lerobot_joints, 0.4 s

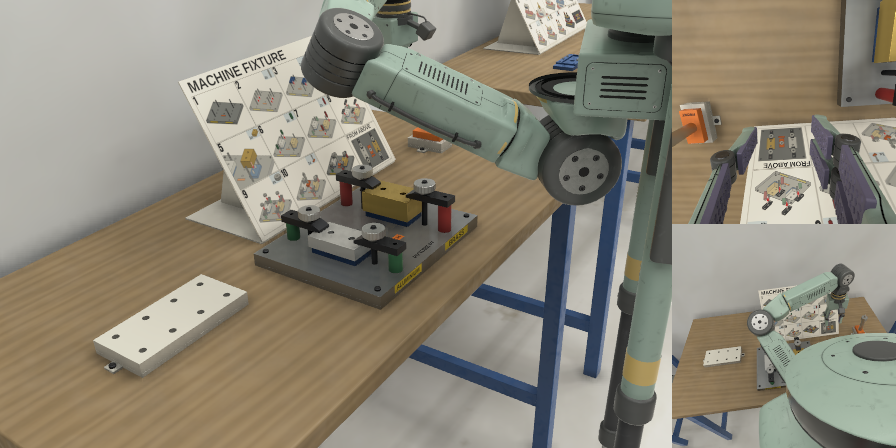R joints -21 115 71 105 60 100 110, 563 -266 172, 0 1 -100, 35 94 0, 54. Torso joints 608. Base. Camera 193 1017 581, 33 -83 -45, -94 -34 -6
{"j1.pos": -21.1, "j2.pos": 114.9, "j3.pos": 71.2, "j4.pos": 105.0, "j5.pos": 60.4, "j6.pos": 100.3, "j7.pos": 110.0, "grip.pos": 45, "t1.pos": 607.9, "forward.pos": 0.0, "left.pos": 0.0, "turn_left.pos": 0.0}

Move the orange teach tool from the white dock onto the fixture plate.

{"j1.pos": -3.7, "j2.pos": 116.4, "j3.pos": 76.5, "j4.pos": 92.5, "j5.pos": 62.7, "j6.pos": 101.1, "j7.pos": 103.7, "grip.pos": 45, "t1.pos": 608.7, "forward.pos": 0.2, "left.pos": -0.1, "turn_left.pos": 0.0}
